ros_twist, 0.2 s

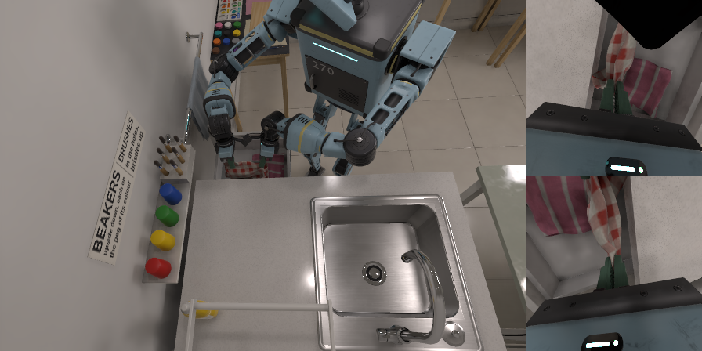R 552 -179 933, 20 20 -96, 76 59 28, 4. L 479 -82 934, 39 -9 -92, -76 -59 -27, 4. Base. Camera 864 366 1975, -29 -35 -89, -60 79 -11

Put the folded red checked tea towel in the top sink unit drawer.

right_twist: {linear: {x: -0.023, y: -0.014, z: -0.042}, angular: {x: 0.03, y: -0.02, z: -0.04}}
right_gripper: {position: 0.004}
left_twist: {linear: {x: -0.023, y: -0.014, z: -0.039}, angular: {x: 0.05, y: -0.02, z: 0.02}}
left_gripper: {position: 0.004}
cmd_vel: {linear: {x: 0.000, y: 0.000}, angular: {z: 0.00}}
